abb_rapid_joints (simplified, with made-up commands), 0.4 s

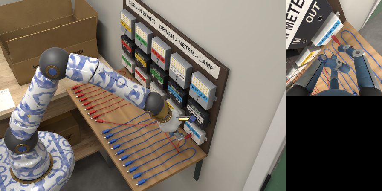R joints 14 23 -19 101 40 36 108, 587 -218 104, 52 0 -85, -83 -23 -51, 29, tips 0 28 103, 17 10 147, -17 10 146. Torso joints 527. Base. Camera 25 -831 1053, 40 61 -68, 85 -53 2
MoveAbsJ [14.1,23.3,-18.7,100.6,40.4,35.6,108.1], v10, fine, tool0;
g_MoveTo 28.6;
Set_thumb [0.0,28.4,102.5];
Set_index [16.5,9.7,146.8];
Set_middle [-16.8,9.6,146.4];
Set_torso [526.6];
Set_base [0.0,0.0,0.0];

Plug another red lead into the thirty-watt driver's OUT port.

MoveAbsJ [11.4,18.0,-15.4,103.0,23.2,40.3,81.6], v150, fine, tool0;
Set_thumb [0.0,28.6,101.8];
Set_index [16.8,10.0,146.9];
Set_middle [-16.4,9.6,145.8];
Set_base [0.1,0.0,0.0];
